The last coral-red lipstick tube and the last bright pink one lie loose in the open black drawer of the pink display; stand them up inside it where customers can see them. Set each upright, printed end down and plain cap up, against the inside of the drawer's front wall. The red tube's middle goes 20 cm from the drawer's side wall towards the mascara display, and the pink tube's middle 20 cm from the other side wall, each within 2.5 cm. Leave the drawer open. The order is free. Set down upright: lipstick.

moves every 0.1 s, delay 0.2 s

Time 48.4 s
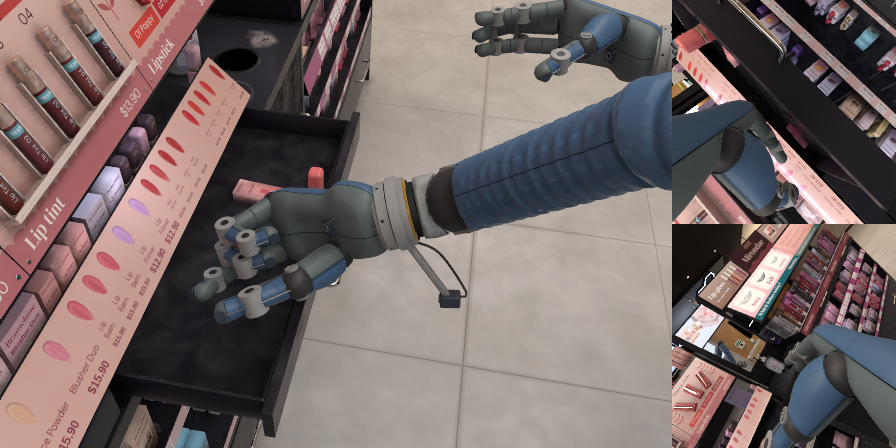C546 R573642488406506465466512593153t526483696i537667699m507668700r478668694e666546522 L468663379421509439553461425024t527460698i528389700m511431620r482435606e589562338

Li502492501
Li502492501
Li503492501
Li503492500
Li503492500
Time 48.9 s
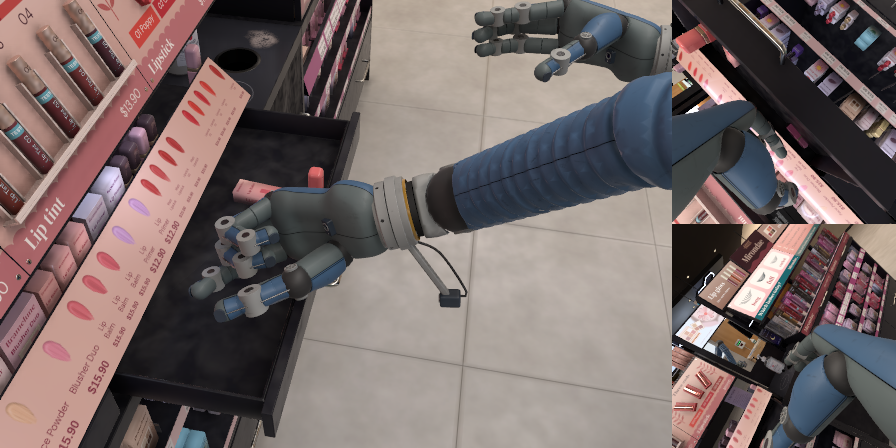C546 R573642488406506465466512593153t526483696i537667699m507668700r478668694e666546522 L468663379421509440553461425029t527458698i532376701m511430620r482435606e589562338

Li503492500
Li503492500
Li504492500
Li503492500
Li501492499
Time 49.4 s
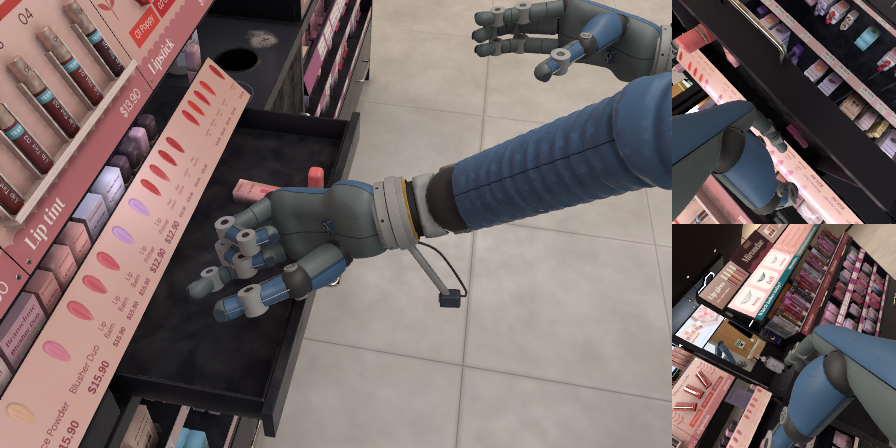C546 R573642488406506465466512593153t526483696i537667699m507668700r478668694e666546522 L468663379421509440553461425035t527458698i537363701m511430620r482435606e589562338

Li500492499
Li500492499
L501501499500499501500i501492499
L500503500500499502500i501492499e495522501
L498506501499498502500i500492498e493530500
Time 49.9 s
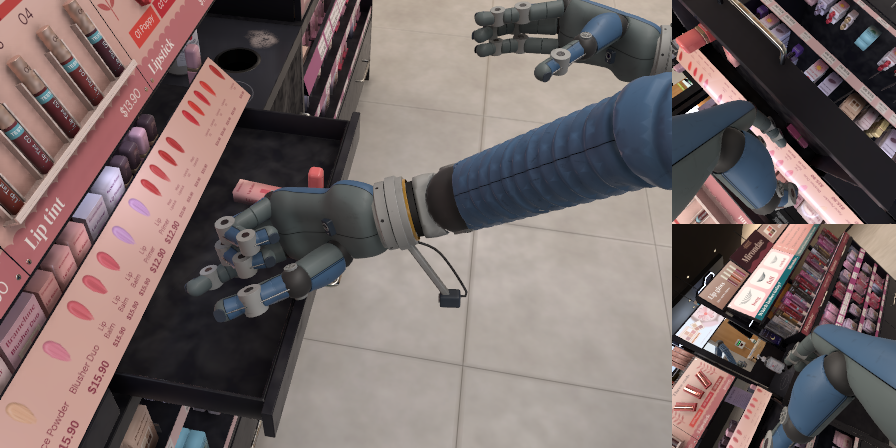C546 R573642488406506465466512593153t526483696i537667699m507668700r478668694e666546522 L468663379421509439553461425042t526458698i539350700m511430620r482435606e589562338

L496507502499498503500i500492498e493534500
L494508501499497503500i500492498
L494508502499498503500i501492498
L494506502499498503500i501492498
L495505502i500492498
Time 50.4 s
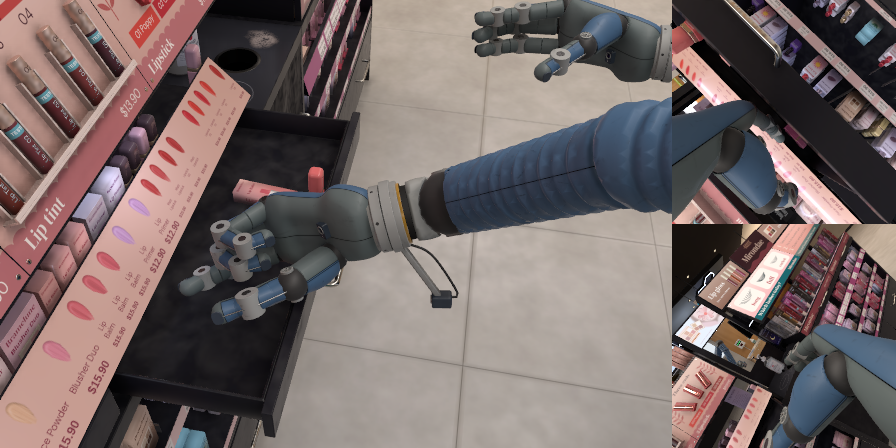C546 R573642488406507465466512593153t526483696i537667699m507668700r478668694e666546522 L466666380424505436558462428048t526458698i539338697m511430620r482435606e587572339

L494504501499500502500t500499500i500492497
L494503500499500502500i500492497
L494502500i501492497
L495501501500500501500i501492497
L495500501i501492497
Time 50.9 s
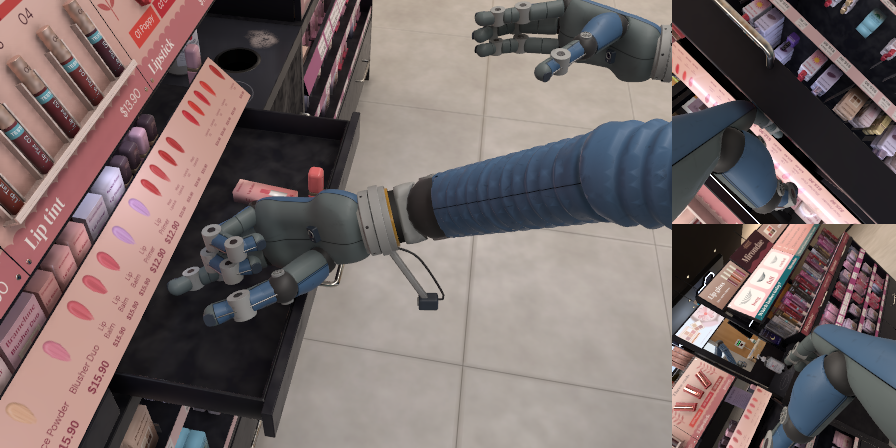C546 R573642488406507465466512593153t526483696i537667699m507668700r478668694e666546522 L463669381425501434561462430054t526457698i540325693m511430620r482435606e588580341

L496501500i501492497
L498500499500500501500i501492497
Li500492496
Li500492496
Li500492496
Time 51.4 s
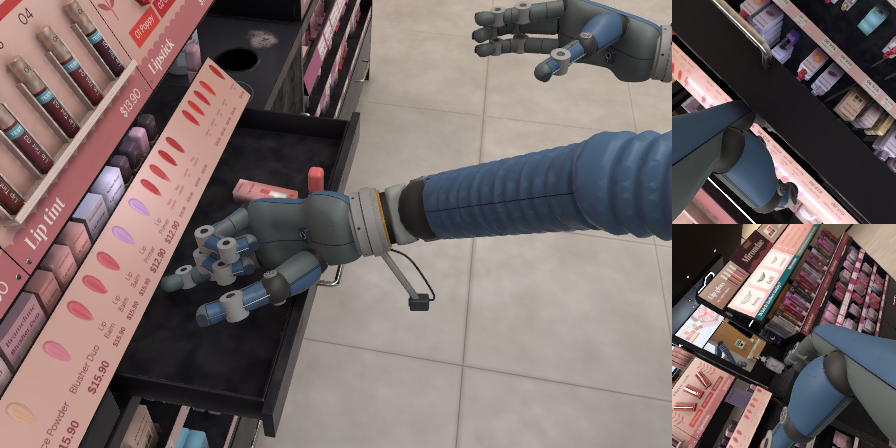C546 R573642488406507465466512593153t526483696i537667699m507668700r478668694e666546522 L461670381425501434561463430060t526457698i541312688m511430620r482435606e588583342

Lt501499500i501493496
L501498498i501493496
L497499500i501493495
L492500502i501493495
L487502503i500495496
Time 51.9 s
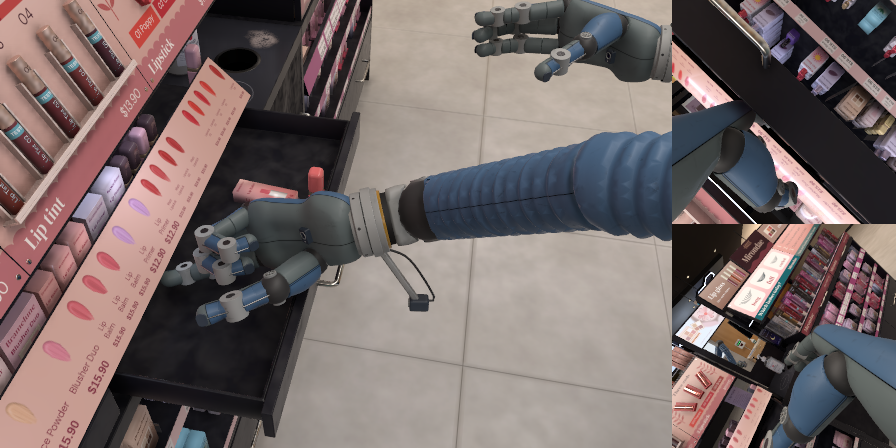C546 R573642488406506465466512593153t526483696i537667699m507668700r478668694e666546522 L461670381425501434561463430066t527457698i542300682m511430620r482435606e588584342

L485502504i500495497
L484501504
L485500504i500498499
L487500502t499501500i500497498
L489499501
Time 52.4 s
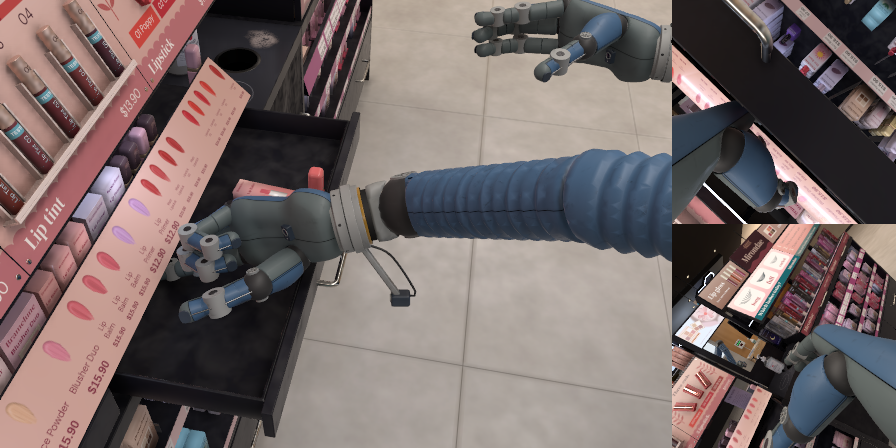C546 R573642488406507465466512593153t526483696i537667699m507668700r478668694e666546522 L454671384426501433562462431069t527456698i542293677m511430620r482435606e589595344

L491498501500502500500t499502501i500497498
L493498500t500501500
Lt500501500i500497497
L500498498i500501501
Li500503502
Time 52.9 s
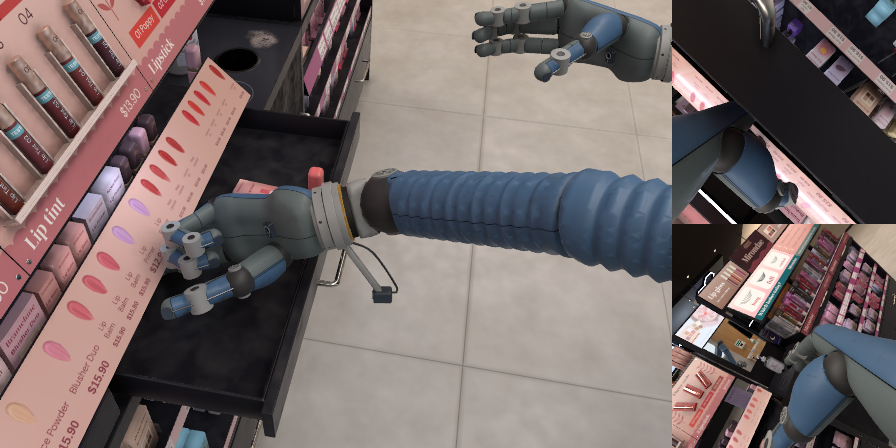C546 R573642488406507465466512593153t526483696i537667699m507668700r478668694e666546522 L449672385426501433562462431072t527458698i543290674m511430620r482435606e591603345

hold
Li500501501
Li500499500
hold
L505497497i500499499
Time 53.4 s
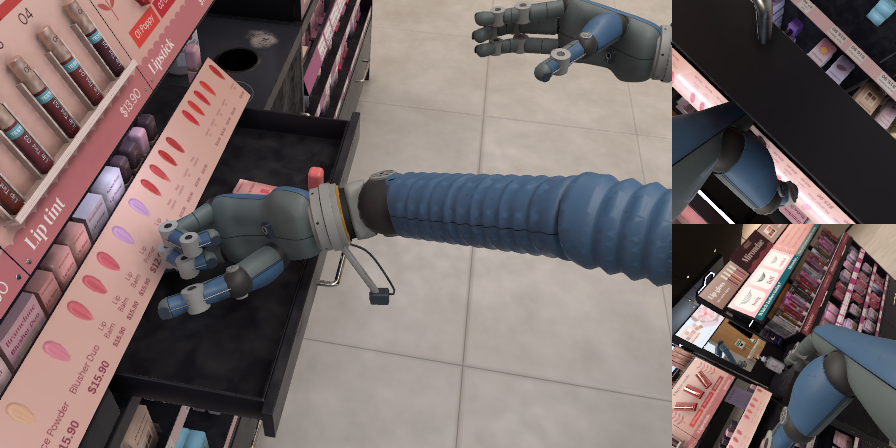C546 R573642488406506465466512593153t526483696i537667699m507668700r478668694e666546522 L448671385425501434561462430071t527458698i542291675m511430620r482435606e591603345

Li500499499
Li500501500
hold
Li500501501
Li500501501
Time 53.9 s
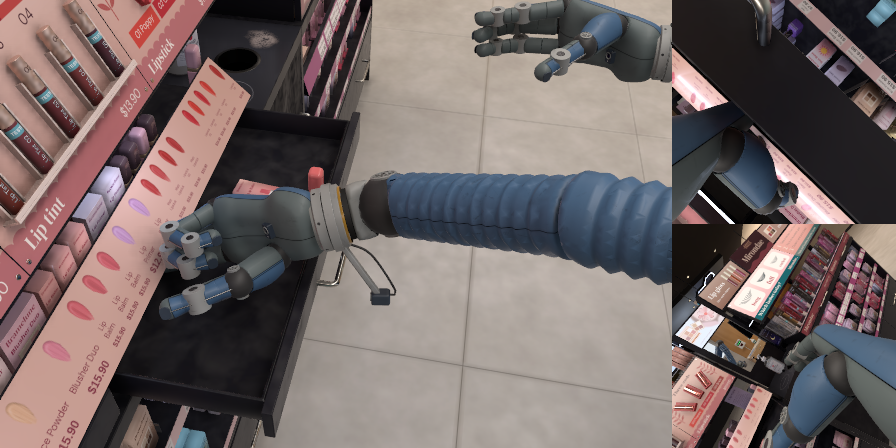C546 R573642488406506465466512593153t526483696i537667699m507668700r478668694e666546522 L448672385425501434561462430071t527459698i542293676m511430620r482435606e591603345

Li500501501
L502497494i501500500
L498497490501500500500i500499499
L495497485
L495497482
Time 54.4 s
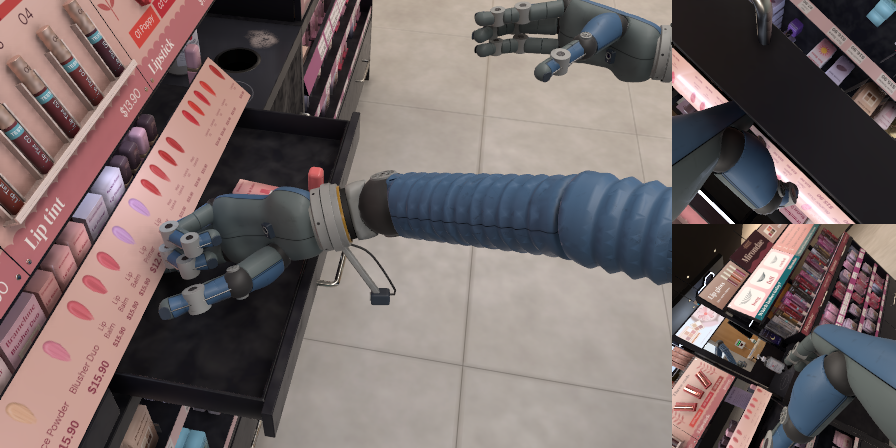C546 R573642488406506465466512593153t526483696i537667699m507668700r478668694e666546522 L448672385425501434561462430071t527458698i543293676m511430620r482435606e591603344

L498498481
L502497480i500501501
L506497480
L510498481
L512498482i500499500
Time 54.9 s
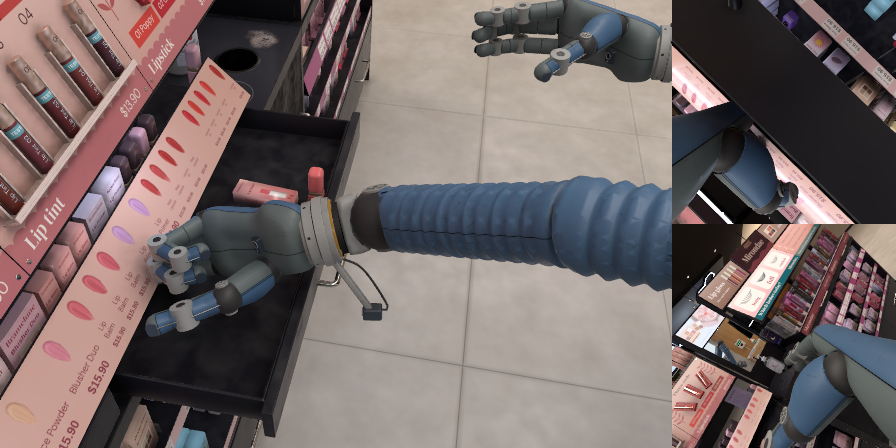C546 R573642488406506465466512593153t526483696i537667699m507668700r478668694e666546522 L446672378425501434561463430071t527459698i542293676m511430620r482435606e587597340

L513498483
L514498485
L514498485
L514498485i500499499
L513498484
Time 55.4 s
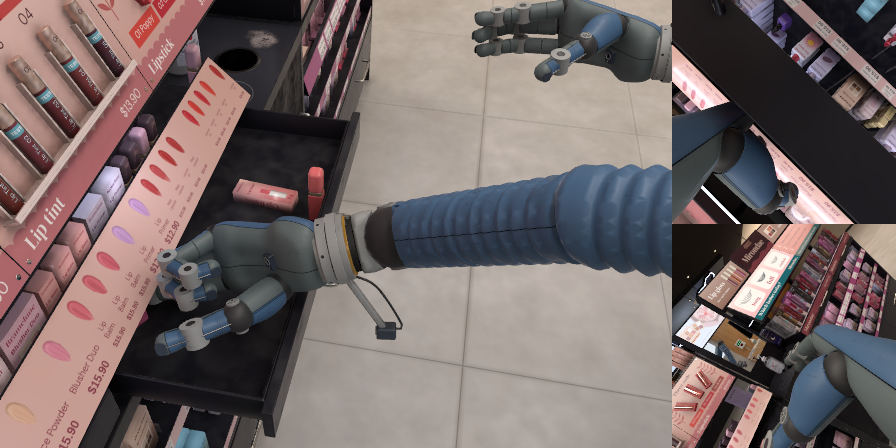C546 R573642488406506465466512593153t526483696i537667699m507668700r478668694e666546522 L451672371424501435560463429071t527458698i542292676m511430620r482435606e585586336

L513498484i500500499
L512498483i500501501
L511498484
L510499484
L508498485i500500499
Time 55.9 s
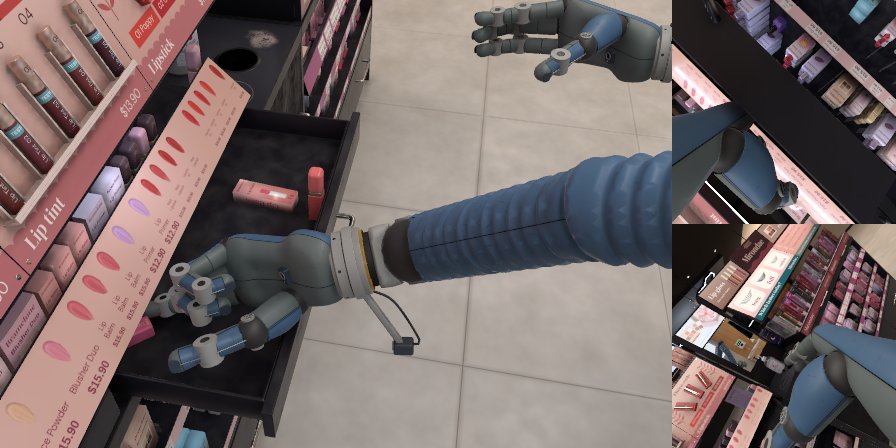C546 R573642488406506465466512593153t526483696i537667699m507668700r478668694e666546522 L456672365424501435560463429071t527458698i542292676m511430620r482435606e584578333

L507498487i500498498
L506498490i500500499
L504498494i500501501
hold
Li500502502
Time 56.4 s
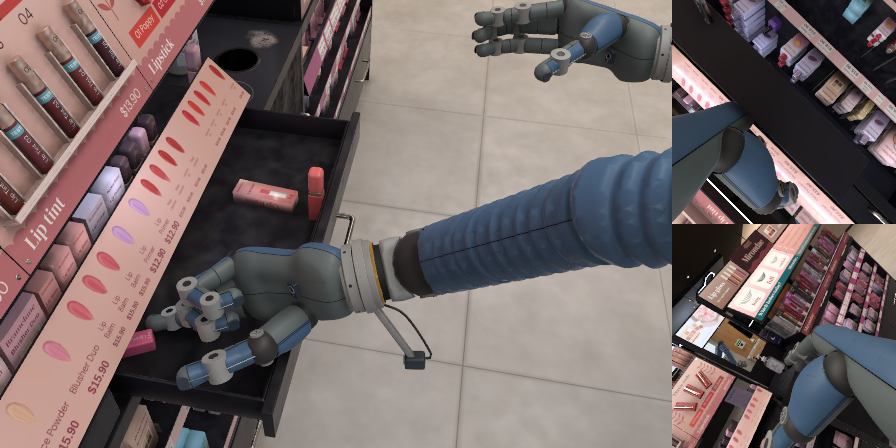C546 R573642488406506465466512593153t526483696i537667699m507668700r478668694e667546522 L458671361424501435560463429071t527458698i542292675m511430620r482435606e583575331

Li500500501
L501498499500500500500
hold
L501498499501502500500i484552523
L500499501504504499500i484550522e495505492
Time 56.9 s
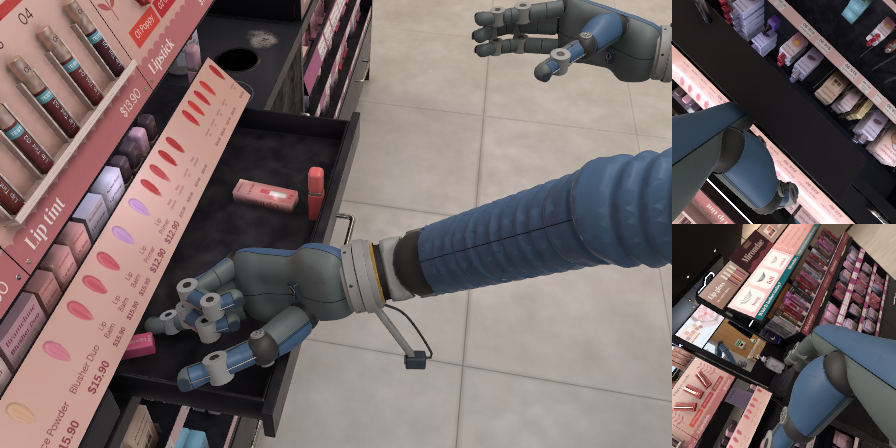C546 R573642488406506465466512593153t526483696i537667699m507668700r478668694e666546522 L458672361425501434561463430070t527458698i542294677m511430620r482435606e583575331

L499500503506507499500
L499501505509509498500i498510501
L498501506510512497500i500502498
L498501508512513496500i500502498
L496501509513515495500t500501500i500507499
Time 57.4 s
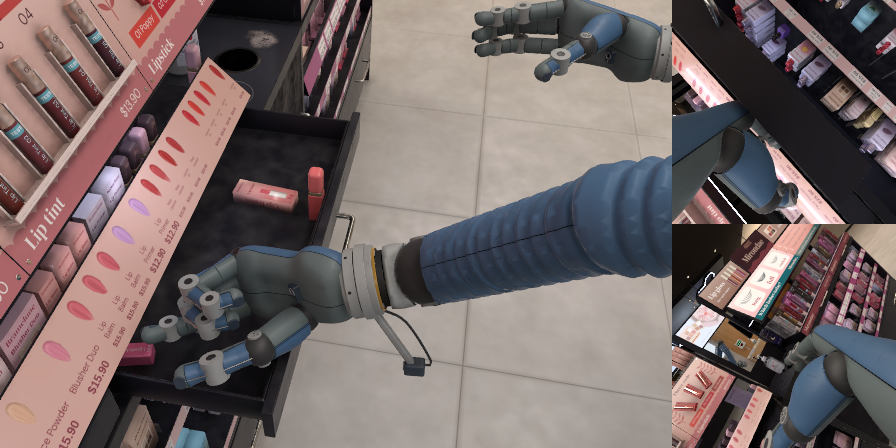C546 R573642488406506465466512593153t526483696i537667699m507668700r478668694e666546522 L458673363419508442553468421043t527459698i527349701m511430620r482435606e581571326

L496503509514516494500i500511500
L496503509514516493500i500511500
L496503509513515492500i500511500
L495502509512515492500t500505500i500511500
L495502509511514492500i500511500e489519456
